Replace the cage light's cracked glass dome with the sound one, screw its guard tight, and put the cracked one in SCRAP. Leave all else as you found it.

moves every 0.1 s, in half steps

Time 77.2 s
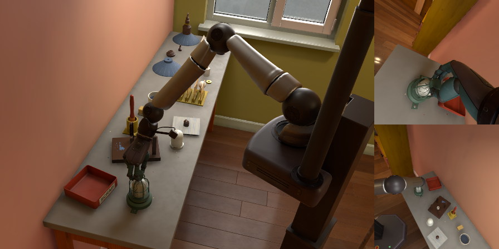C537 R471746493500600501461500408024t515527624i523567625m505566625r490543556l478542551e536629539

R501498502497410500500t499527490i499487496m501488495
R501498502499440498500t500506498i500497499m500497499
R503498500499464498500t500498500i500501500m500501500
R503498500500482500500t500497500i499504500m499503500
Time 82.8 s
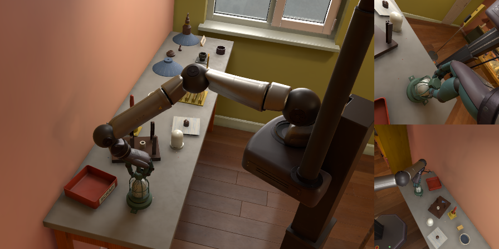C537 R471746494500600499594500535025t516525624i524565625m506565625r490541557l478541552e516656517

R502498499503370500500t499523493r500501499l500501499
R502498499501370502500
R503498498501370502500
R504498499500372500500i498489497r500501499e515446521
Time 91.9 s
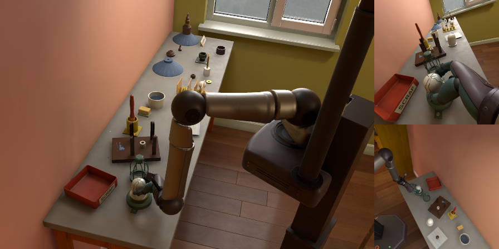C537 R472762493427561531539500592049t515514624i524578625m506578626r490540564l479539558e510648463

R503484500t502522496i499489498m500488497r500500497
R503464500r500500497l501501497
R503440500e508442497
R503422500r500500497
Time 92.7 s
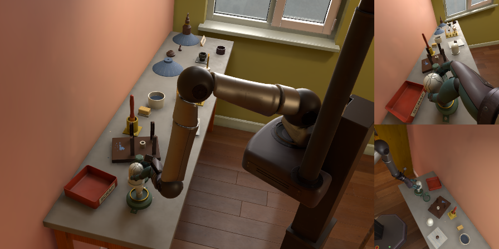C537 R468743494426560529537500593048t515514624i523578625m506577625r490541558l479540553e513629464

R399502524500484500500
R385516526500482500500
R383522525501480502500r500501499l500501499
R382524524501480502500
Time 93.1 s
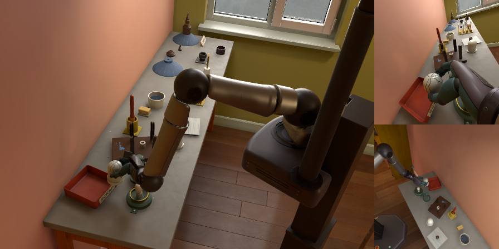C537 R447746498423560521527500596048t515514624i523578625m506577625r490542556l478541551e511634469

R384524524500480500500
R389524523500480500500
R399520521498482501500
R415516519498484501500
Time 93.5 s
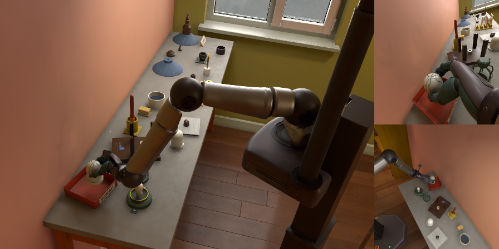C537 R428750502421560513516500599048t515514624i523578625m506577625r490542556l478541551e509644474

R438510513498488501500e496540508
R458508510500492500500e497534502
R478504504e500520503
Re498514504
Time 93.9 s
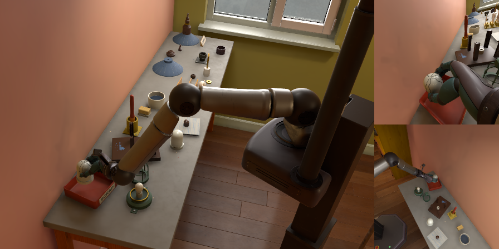C537 R420752503421561509511500599048t515514624i523578625m506577625r490542556l478541551e508650475

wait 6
R503496500
hold
hold
hold
R504516502
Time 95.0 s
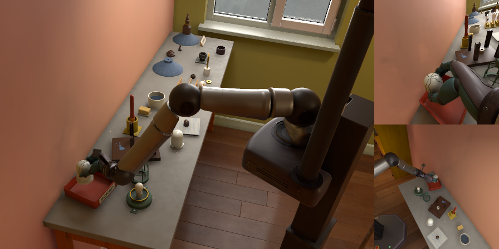C537 R420752503421561509511500599048t515514624i523578625m506577625r490542556l478541551e508650476

R504536505
R505554506
R505558506
R505550504
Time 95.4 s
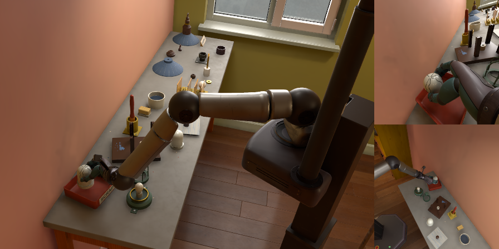C537 R420760504421561509511500599048t515514624i523578625m506577625r490542556l478541551e508658476

R505538504
R504528502
R503522500t502516498i500492499m499491498
R503514500t501505500i500497500m500497500
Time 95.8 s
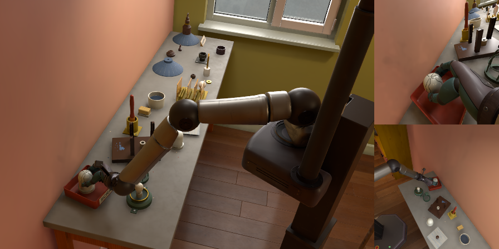C537 R420766504421561509511500599049t515514624i524578625m506577625r490542556l478541551e509665477

R503506500t500499500i500501500m500501500
Rt500497500i500503500m500503500
Rt500496500i500505500m500505500
Rt500496500i500506500m500507500r500500503l500499504
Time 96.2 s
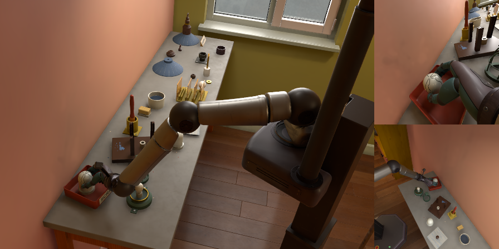C537 R420767504421561509511500599055t515511624i524580625m506580626r490542556l478541551e509666477

Rt500498500i500504500m500505500r500499504l500499503
Rm500502500r500498507l501498506
Rt500501500l500500503
Rr499500504l500500503
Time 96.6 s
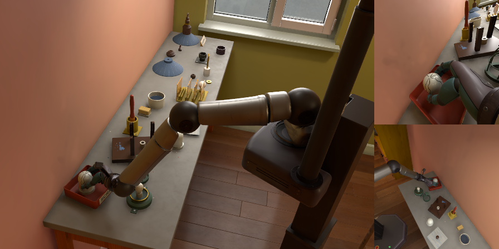C537 R420768504421561509511500599061t515509624i524584625m506585626r490540563l478540556e509666477

Rr500500502l500500502
Rr500500502
Rr500500502
Rl501500501
R504496499t500494500i500506500m500506500r500500501
R504486499t500492500i500508500m500508500
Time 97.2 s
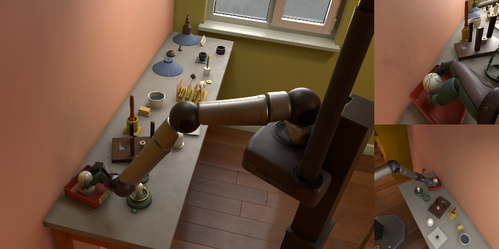C537 R420767504421561509511500599065t515507624i524587625m506587626r490540566l479540559e509666477

R507474500l500499501
R512452499
R517434500
R525418504501502502500
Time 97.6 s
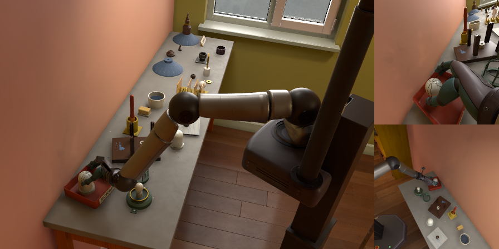C537 R422759504421560509511500599076t515501624i524592625m506592626r490540566l479539560e508658476

R538416512500504503500e503404493
R558424530501512504500
R578438547502520506500
R594452563502526506500
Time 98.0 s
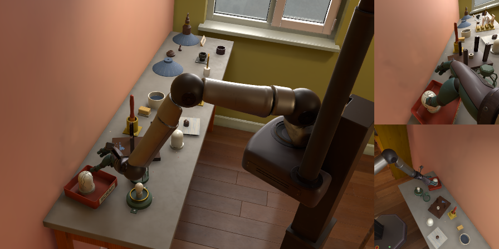C537 R432746510420558516519500598076t515501624i524592625m506592626r490540566l479539560e509642476

R602462570502528506500
R607474573501530504500
R608482575501530504500
R608492575501530502500e505478521
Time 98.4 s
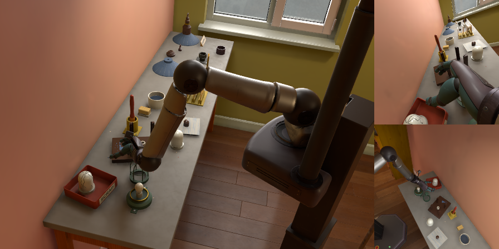C537 R451742523423556530536500593076t515501624i524592625m506592626r490540566l479539560e510633480

R607496576500530500500
R607502573500530500500
R607504573500532500500
R607506573500532500500
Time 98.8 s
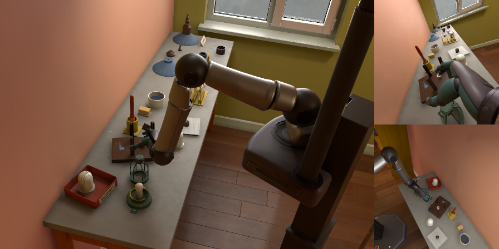C537 R470742537429556543553500585076t515501624i524592625m506592626r490540566l479539560e511631485

R605506575500530500500
R606508576500530500500
R606508576500530500500e505504541
R607510573500530500500e505508541
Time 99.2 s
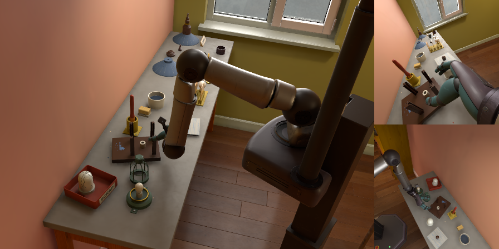C537 R488744551439556556567500574076t515501624i524592625m506592626r490540566l479539560e512631493

R605514570500530500500e504516539
R597520566500528500500e503522542
R586524561500524500500
R571528550500520500500
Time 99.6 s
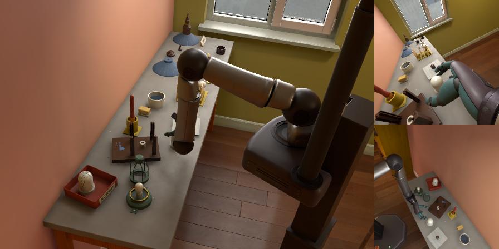C537 R505748563448556565578500562076t515501624i524592625m506592626r490540566l479539560e513634500

R556526541500516500500
R540522528500512500500
R530516518500508500500
R517508510
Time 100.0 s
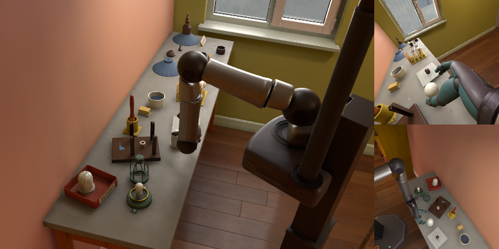C537 R512752568453556568582500557076t515501624i524592625m506592626r490540566l479539560e513638505

R511502505
hold
hold
hold
R496516508t500501500i500499500
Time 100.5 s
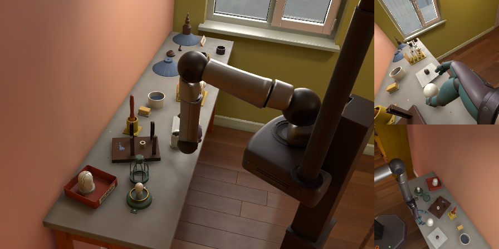C537 R512752569453556568583500556076t515501624i524592625m506592626r490540566l479539560e513639505

R492534516t500507501i500496501m500497500r500500499l500500499
R486556525t500501500i500499500m500500499r499500500l500501500
R482566530t500507500i500496500m500497499r500500499l500501499
R482562530t500502500m500496500r500500501l500500501
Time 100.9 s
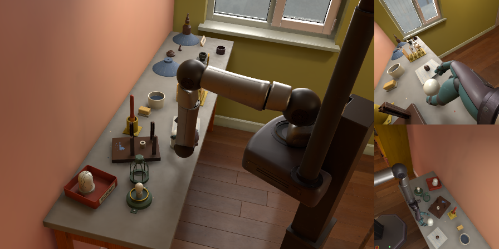C537 R509762573453556569583500556068t515506625i524589625m506590625r490540566l478539559e513647508

R487550527500500500500t500503500i500496500m500495501
R490534520t500503500i500495500m500495501
R492524516i500495500m500495500
R495512511t500503500i500495500m500495500r500500499
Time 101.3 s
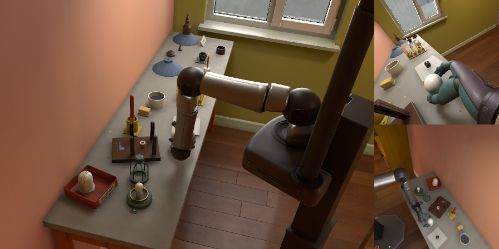C537 R507768577453556569583500556059t515510625i524583625m506584626r490540567l478539560e513655510

R499506506t500503500i500495500m500495500
Rt500503500i500495500m500495500
Rt500503500i500495500m500495500
Rt500504500i500495500m500494500
Rt499500500i500499500m500499500
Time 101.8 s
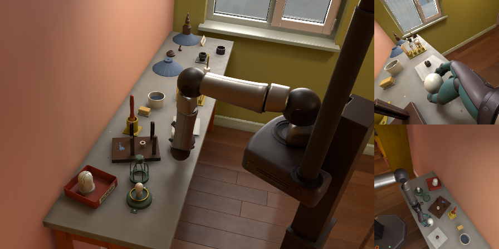C537 R507769577453556569583500556051t515511625i524577626m506578626r490540566l478539560e514656511

Rt500508499i500497500m500497499r500500499l501500499
Rt501517498i499494499m500494498r500500497l501500497
Rt501522496i499491498m500491497
R503496500t501520497m500490497r500500497
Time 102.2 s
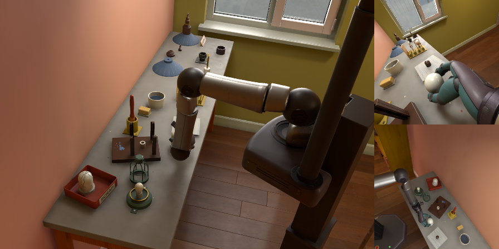C537 R507769577453556569583500556049t515514624i524577625m506578625r490540563l479539557e514656511

R503480500t501521496i499488498m500488497r500500497l501501497
R503458500t502521497
R501432494r500500497
R498412487500498500500r500500497l500500498
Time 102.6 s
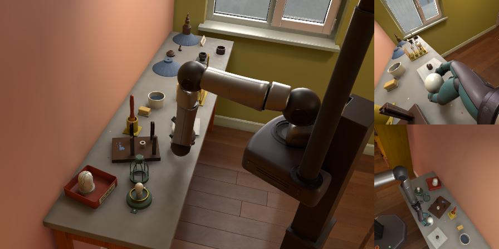C537 R507761576453556568583500556048t515513624i524576625m507578625r490540560l479540555e514650510

R489402468499496498500e501404470
R481402450499494498500i499490499r500501497l500500498
R474406433496492498500
R470412421496490498500
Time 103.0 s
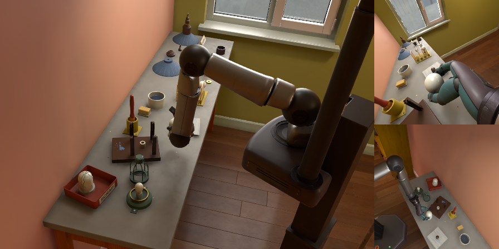C537 R502744567451558565580500560048t515513624i524576626m507577625r490541557l479540552e514633504

R465428410496486498500r499501499l500501499
R463446401499486498500
R459468392500486500500
R457486388500484500500r500502499l500501499
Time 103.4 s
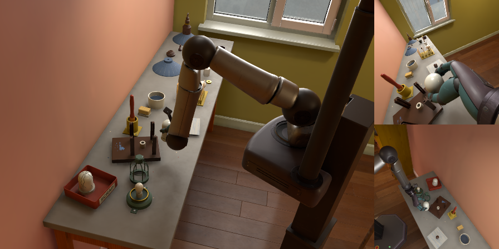C537 R495735549446559560575500566048t515513624i524576626m507577625r490542557l478541552e516621495

R454496385500484500500
R454500385500484500500
R456500384501484502500
R456502384501484502500
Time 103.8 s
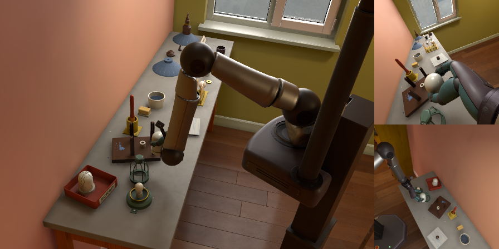C537 R486735528441559555568500573048t515513624i524576626m507577625r490543556l478542551e514621484

R457504386500484500500e493514436
R455510387499484498500
R458518390497484500500
R460526396496484498500
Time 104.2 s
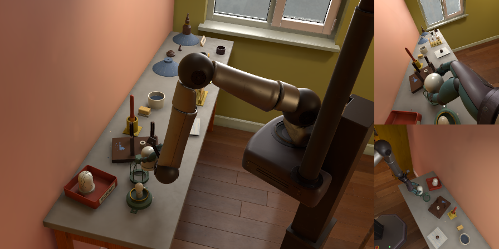C537 R478738508436560549561500580048t515513624i524576626m507577625r490543556l478542551e513624474

R465528410496486498500
R472526427498490497500
R480520445499492498500t503522497i499489498
R488514462
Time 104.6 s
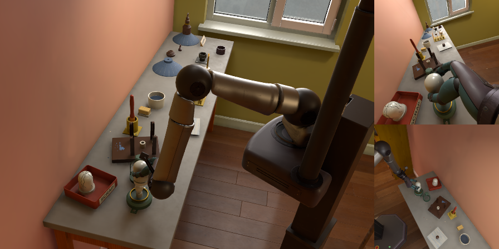C537 R472743495434561544555500583048t515513624i524576626m507577625r490543556l478542551e512630468

R495508479
R500502493500498500500
hold
hold
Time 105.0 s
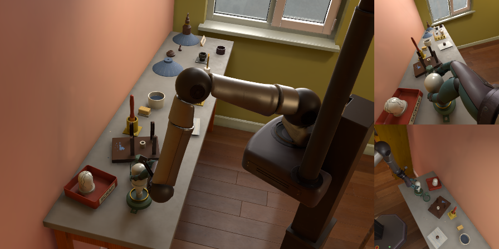C537 R472743493434561543555500584048t516513625i524576625m507577625r490543556l478542551e512631466

R501508502498500497500
R501520502495500494500
R501536502493500490500
R501546502493500490500
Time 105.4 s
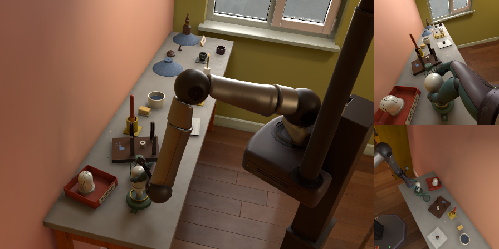C537 R472748493437565541555500584048t516513625i524576625m507577625r490543556l478542551e511633467

R501550502493500490500
R501548502
R503540500498500497500
R504530499
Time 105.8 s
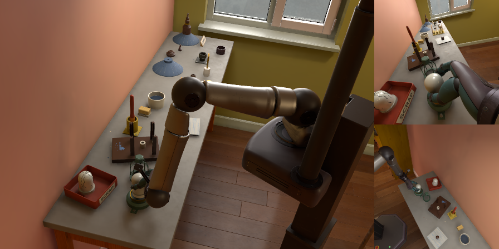C537 R471757493439569540555500584048t516513625i524576625m507577625r490543556l478542551e510640469

R503520500
R503514500
R498508504
R495506506
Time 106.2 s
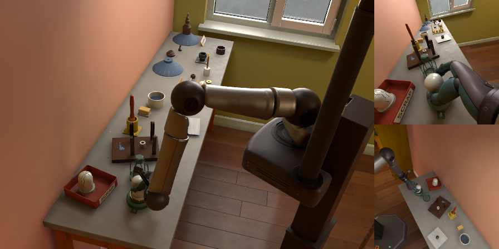C537 R471759494439569540555500584048t516513625i524576625m507577625r490543556l478542551e509643468

R495504506501500502500
R496504505502500506500
R503502500505500511500
R508504494509500516500
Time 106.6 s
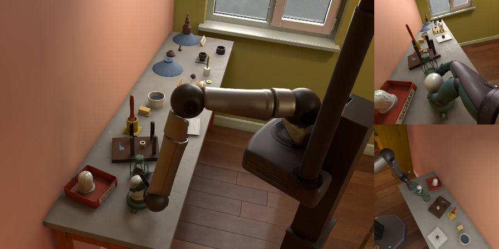C537 R470760494437565541555500584048t516513625i524576625m507577625r490543556l478542551e509645468

R511506492511500515500
R514508492509500513500
R511508495
R509508496504500505500
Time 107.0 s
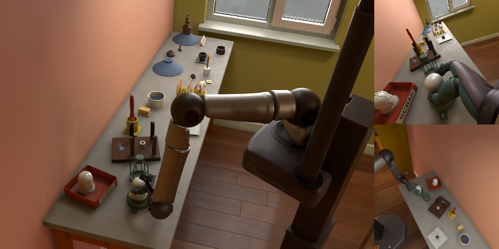C537 R472762493432559544555500584048t516513625i524576625m507577625r490543556l478542551e509650464

hold
hold
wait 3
R504500499t501511499i500495499m499494499
Rt499500500i500499500m500499500
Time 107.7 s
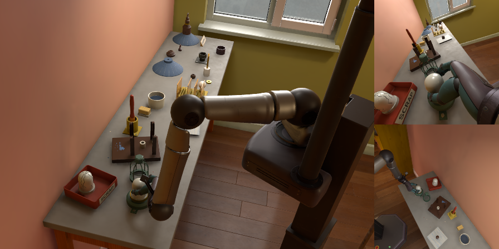C537 R472762493432558545555499584049t516513625i524576625m507578625r490543556l478542551e510651463

Rt500498500i500502500m500502500
Rt500496500i500504500m500504500
Rt500494500i499509500m500507500r500499502l500499501
Rt499495500i499509500m500506500r500497503l501497503
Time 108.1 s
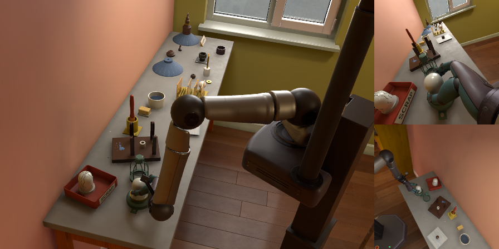C537 R472763493432558545555500584055t516510625i524580625m507581626r490543556l478542551e510651463

Rt499499500i500505500r500499505l501498505
Rm500501500r500499503
R503494500499500498500t500498500i500503500m500504500r500501505l500500502
R503486500498500497500i500503500r500499505l500501503e502480499
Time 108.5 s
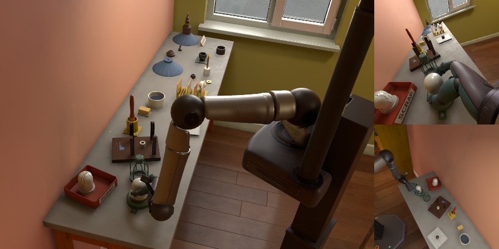C537 R472763493432558545555500584064t515507625i524587626m507586626r490541561l479539556e510651463

R504474499494500492500r500499505
R506458498489500485500l500500503
R506442498485500479500
R507428500480500472500
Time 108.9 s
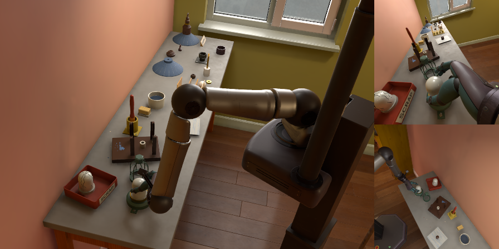C537 R472758493436564542555500584069t515505625i524589626m507589626r490540566l478540559e510642466

R504426509479498468500t500509500i500496500m500495500
R499436523477496465500l501500501
R492454540477494465500t500503500i500496500m500495500
R485470555477492465500t500503500i500496500m500495500
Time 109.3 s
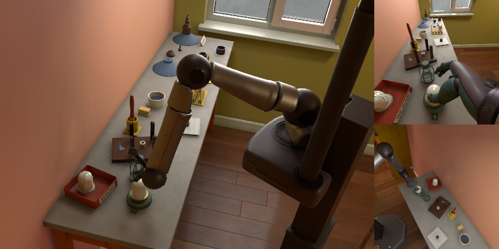C537 R473746495452582530553500585058t515512625i524585626m507585626r490540566l479539560e512626479

R485478565479490464500i500495500
R483484569479490464500t500500499i500499500m500499500
R481486570479490464500t500507499i500497500m500496499r500500499l500500499
R481488570479490464500t500502500r500500499
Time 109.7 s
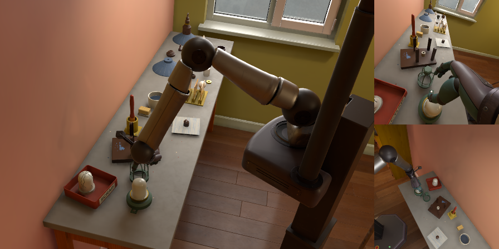C537 R470744507470594516548500588053t515513624i524582626m507581626r490540566l479539560e515621495

R480492568482490464500t500510499i500493499m500494498r500500498l500500498
R483498566484492467500t500497500i500499500m500501500r500500501l500500501
R486502559486492471500i500501500r500500501l500500501
R489506553488494477500
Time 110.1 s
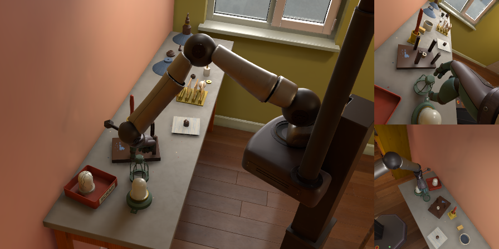C537 R467743518490599505544500590048t515516624i524579625m507579625r490540566l479539559e517625506

R490506541492496481500
R493506532493498487500
R497504520497498492500
R500502510
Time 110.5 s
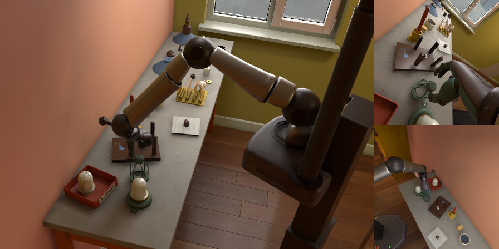C537 R466744524499600500542500591051t515513624i524580625m507580625r490540566l479539560e517629510

hold
hold
hold
R513504498500498500500t500503500i500499500m500499500
R521512495500494500500t500511499i500495499m500496499r500500498l500500499
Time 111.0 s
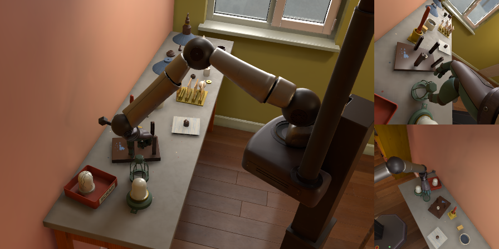C537 R466745524500600500542500591051t515514624i524580625m507580625r490540566l479539560e517630510

R518522494500486500500t500504500i500498500m500499500r499500500l501500500
R512530496500478500500t501511499i500494500m500495500r500500498l500500498
R506536498500476500500t500501500i500499500m500499500r500500501l501500500
R504536499500478500500t500502500i500495500m500496500l500500501
